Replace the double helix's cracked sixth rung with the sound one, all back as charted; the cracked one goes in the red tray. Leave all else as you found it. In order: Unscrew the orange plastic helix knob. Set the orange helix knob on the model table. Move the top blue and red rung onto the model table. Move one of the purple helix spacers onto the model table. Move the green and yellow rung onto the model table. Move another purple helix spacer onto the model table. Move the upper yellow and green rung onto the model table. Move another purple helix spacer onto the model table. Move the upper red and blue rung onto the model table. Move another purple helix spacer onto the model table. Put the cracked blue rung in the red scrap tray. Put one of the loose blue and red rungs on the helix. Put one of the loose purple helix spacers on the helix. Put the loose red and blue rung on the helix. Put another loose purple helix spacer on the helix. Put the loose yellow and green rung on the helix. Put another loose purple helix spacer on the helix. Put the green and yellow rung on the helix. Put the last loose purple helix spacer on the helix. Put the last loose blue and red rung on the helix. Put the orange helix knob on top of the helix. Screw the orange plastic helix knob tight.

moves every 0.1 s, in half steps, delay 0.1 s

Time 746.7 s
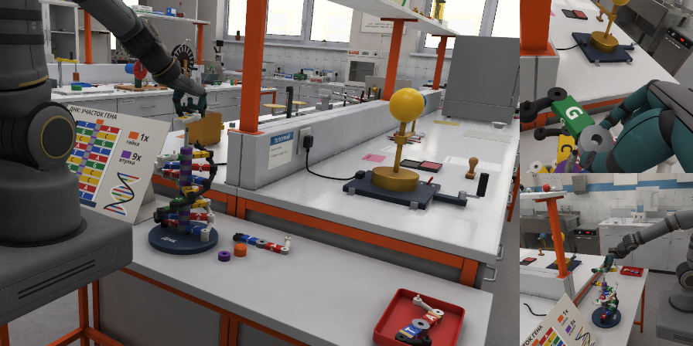C516 R462541507493591542599500516016t513520605i513558605m505538553e413473412

Rm500499502
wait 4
R504500502
hold
hold
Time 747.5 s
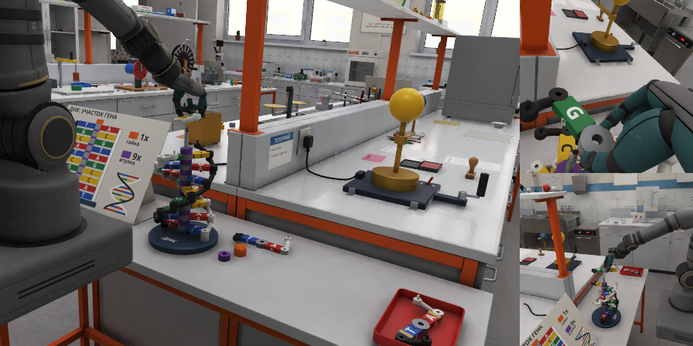C516 R462541507493591541599500516015t513520605i512558605m505537555e413473412

hold
hold
R494506508504500502500
R486512518505500502500
R485518519
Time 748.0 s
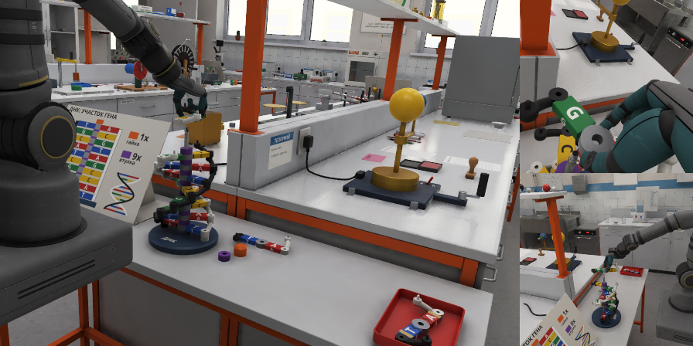C516 R462542507493591542599501516015t513520604i512558605m505537555e413473412

R489522515
R495524506501500503500
R499528502
R500534500
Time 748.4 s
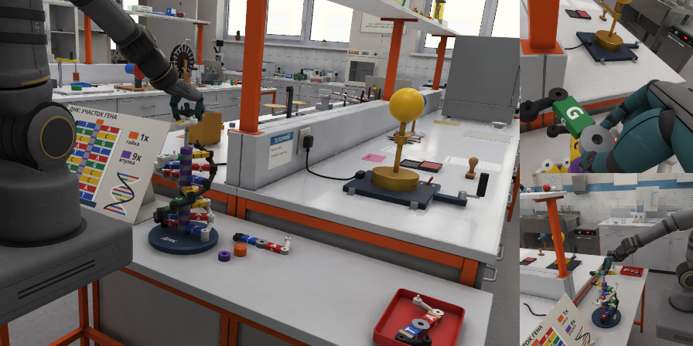C516 R460545510492590544599501516015t513520604i512558605m505537555e413473415

R502542501
R502548501
R502550501
R500538500
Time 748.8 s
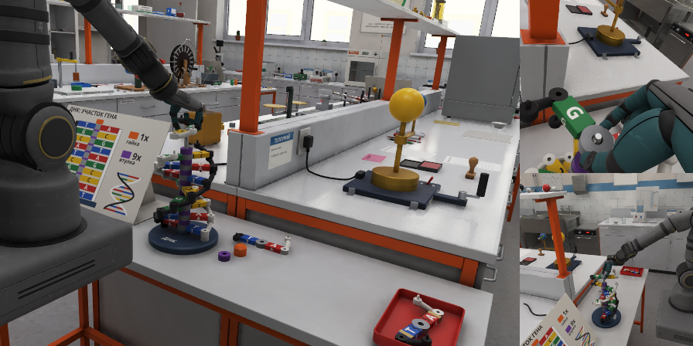C516 R460551510491590544599502516015t513520604i512558605m505537555e414473418

R500522500
hold
hold
hold
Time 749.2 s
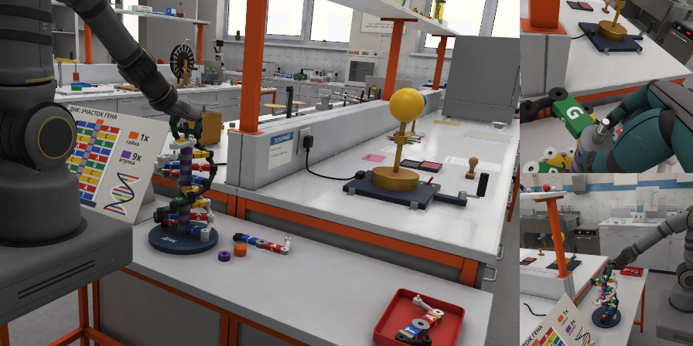C516 R460556510491590544599502516015t513520604i512558605m505537555e415473420

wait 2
R502504501
R502510501
R502514501
R502514501t501503499i501496499
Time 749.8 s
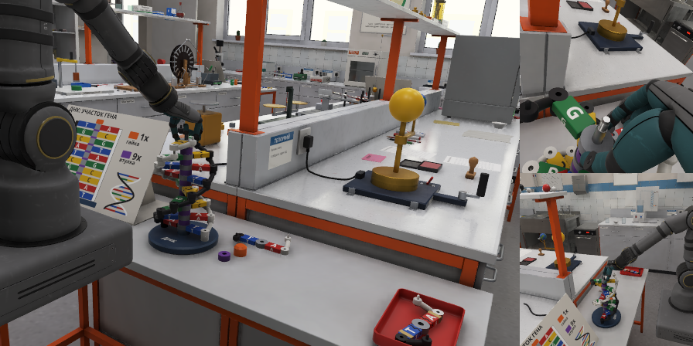C516 R460557510491590544599502516015t513520604i512558605m505537555e415473421

R502512501t500501500i500499500
Rt500499500i500501500
Rt500499500i500502500
R503498499t500498500i500502500
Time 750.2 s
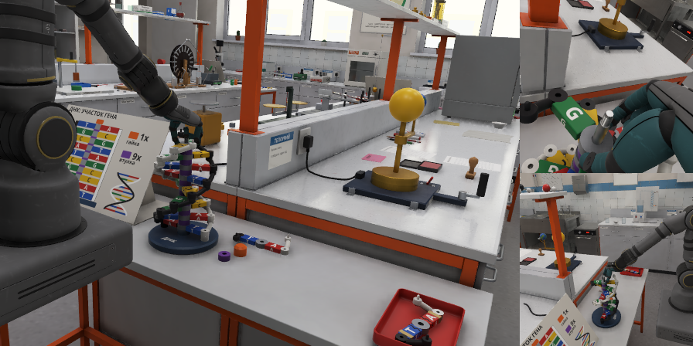C516 R460558510491590544599502516017t513519605i512559605m505537555e416473422

R503480499t500497500i500503500
R503456499t500495500i500505500m500500501
R500424500m500499504
R502402501t500498500i500502500m500500505
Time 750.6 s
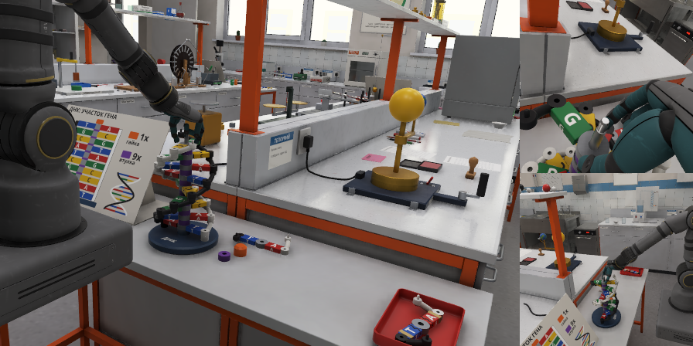C516 R460555510491590544599502516022t513515605i513563605m505537555e415473421

R507390499m500500505
R519388496500498500500m500500504
R554400487500494500500
R589416476500490500500m500500502
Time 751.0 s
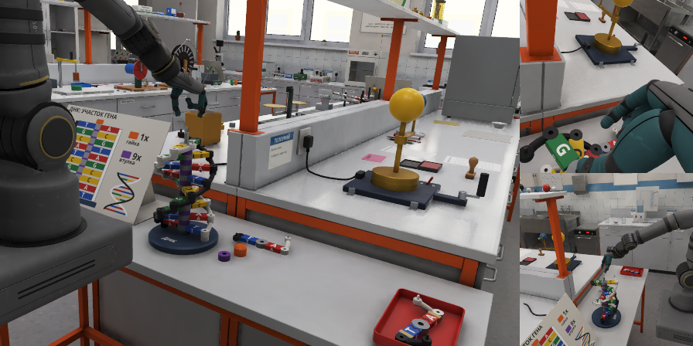C516 R462538509492590544599501516024t513514605i513564605m505536561e413473413

R626430468498486499500
R648438463498482499500
R660440460499480497500
R663442459501480498500
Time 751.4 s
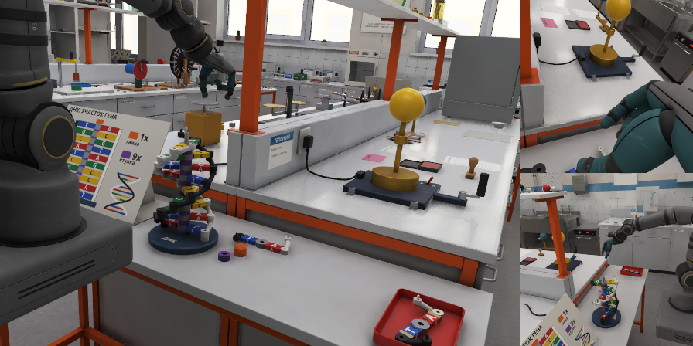C516 R480527505488590542597502523024t513514605i513564605m505537562e415473412

R665442458501480498500
R660448460502480496500
R645470468500478496500
R623502478502478496500
